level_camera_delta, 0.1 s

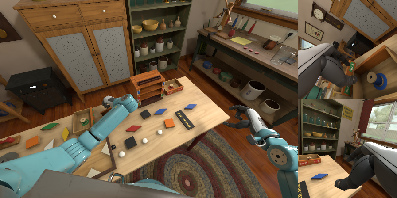R 368 449 278, -35 74 57, 48 -38 79, 41, tips 15 8 124, 15 85 125, 6 43 74. L -241 560 393, -40 92 0, 75 33 -58, 21, tips 15 -22 124, 15 -71 126, 7 -44 75. Base. Camera 651, 0 76 64, 100 0 0

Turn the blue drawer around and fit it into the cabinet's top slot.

R500500500500500500501t500500500i500501500m500500500 L514502534479519507501t500500500i500500500m500500499 B500500500
